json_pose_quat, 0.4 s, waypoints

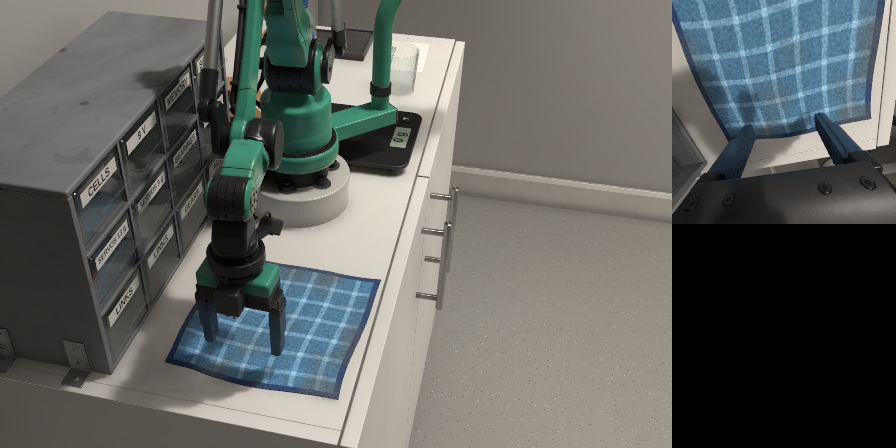R 244 -202 841, 0 0 -100, 73 68 0, 65. Camera 806 -433 1440, -68 42 -60, 52 85 0
{"arm": {"position": [0.244, -0.202, 0.841], "rotation": [0.000, -0.400, -0.917, -0.001], "gripper": 0.065}}

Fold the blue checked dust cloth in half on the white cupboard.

{"arm": {"position": [0.147, -0.194, 0.857], "rotation": [0.001, -0.399, -0.917, -0.001], "gripper": 0.030}}
